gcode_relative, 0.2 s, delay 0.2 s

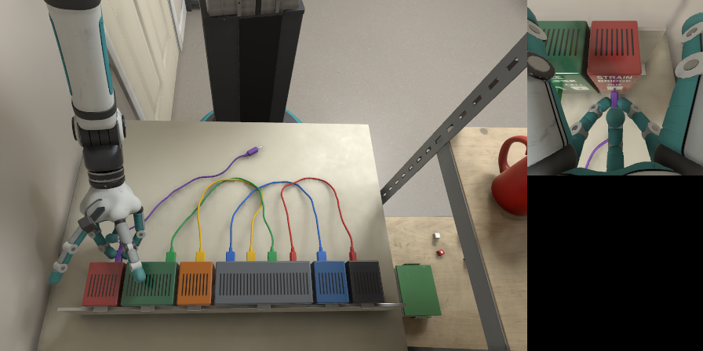R 570 -388 65, 68 -12 -72, -68 -47 -56, 89, tips 0 -124 123, 112 -36 129, 7 9 144, 13 -17 93, -12 -5 146. Base. Camera 768 -174 756, -41 13 -90, 19 98 6

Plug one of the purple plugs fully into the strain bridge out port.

G91 G1 X0.0 Y0.0 Z0.0 A0.0 B0.0 C0.0 S93.2
M100 (middle) 7.4 8.9 3.9
M100 (little) -9.6 -4.5 4.1
